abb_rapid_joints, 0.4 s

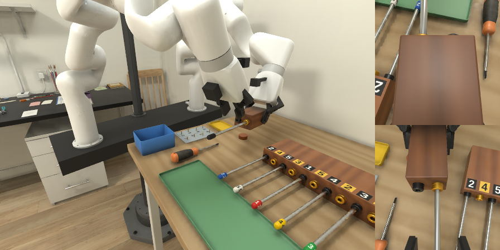R joints 34 31 -26 81 46 73 -98, 638 -57 197, -5 51 -86, 100 9 -1, 38. L joints 34 22 -26 106 54 57 -107, 606 119 123, 5 -57 -82, -100 -9 0, 60. Camera 954 -467 371, -72 57 -40, 63 77 -3
T_ROB_R: MoveAbsJ [33.9,31.2,-25.6,80.5,45.8,73.5,-98.2], vmax, fine, tool0;
T_ROB_R: g_MoveTo 37.8;
T_ROB_L: MoveAbsJ [33.5,22.5,-25.8,106.3,54.2,56.9,-107.1], vmax, fine, tool0;
T_ROB_L: g_MoveTo 59.6;

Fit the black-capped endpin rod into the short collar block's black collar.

T_ROB_R: MoveAbsJ [36.1,32.5,-27.3,81.5,47.7,72.0,-99.1], vmax, fine, tool0;
T_ROB_L: MoveAbsJ [33.3,22.5,-25.8,106.2,54.4,57.2,-107.5], vmax, fine, tool0;
T_ROB_L: g_MoveTo 40.0;
